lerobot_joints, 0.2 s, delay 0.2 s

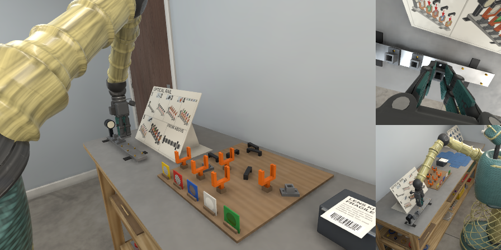R joints 123 -7 44 84 -41 -54 84, 736 202 949, -1 0 -100, -42 -91 0, 21. Torso joints 639. Base. Camera -7 -617 1284, 81 50 -30, 50 -86 -8
{"j1.pos": 122.9, "j2.pos": -6.8, "j3.pos": 43.8, "j4.pos": 84.3, "j5.pos": -40.8, "j6.pos": -53.7, "j7.pos": 84.3, "grip.pos": 19, "t1.pos": 639.1, "forward.pos": 0.0, "left.pos": 0.0, "turn_left.pos": 0.0}

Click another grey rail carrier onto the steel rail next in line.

{"j1.pos": 122.5, "j2.pos": -7.2, "j3.pos": 43.3, "j4.pos": 84.3, "j5.pos": -41.3, "j6.pos": -52.9, "j7.pos": 83.8, "grip.pos": 0, "t1.pos": 639.2, "forward.pos": -0.1, "left.pos": 0.0, "turn_left.pos": 0.0}
